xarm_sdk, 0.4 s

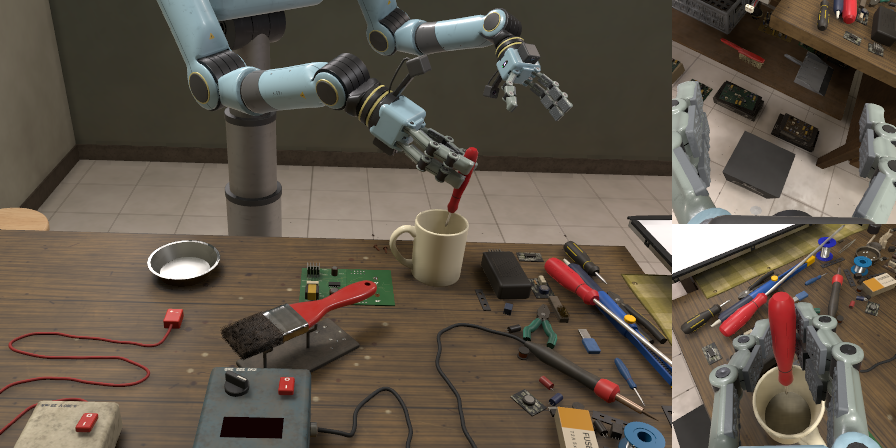R 700 -160 186, 91 18 -37, 21 -98 3, 16. L 590 256 142, 75 -44 -50, -40 -90 19, 104. Camera 1140 -874 567, -60 62 -50, 71 71 3
right.set_servo_cartesian([699.8, -160.2, 185.8, 174.8, -68.1, 17.0])
right.set_gripper_position(133)
left.set_servo_cartesian([589.9, 255.7, 141.7, 159.2, -57.9, -6.1])
left.set_gripper_position(850)

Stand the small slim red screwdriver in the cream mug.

right.set_servo_cartesian([698.6, -160.3, 125.3, 174.7, -68.1, 17.2])
right.set_gripper_position(0)
left.set_servo_cartesian([589.9, 255.4, 141.8, 159.2, -57.9, -6.1])
